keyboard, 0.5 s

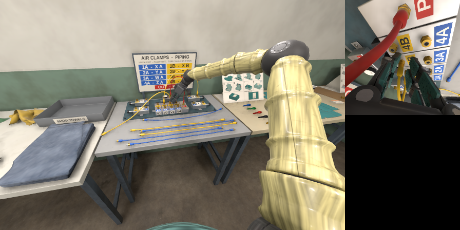R 7 428 837, -47 86 17, -39 -3 -92, 26. Base. Head -18 34. Camera 510, 0 57 82, 100 0 0

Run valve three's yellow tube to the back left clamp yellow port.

> d79 r50 s48 k6 e11 l2
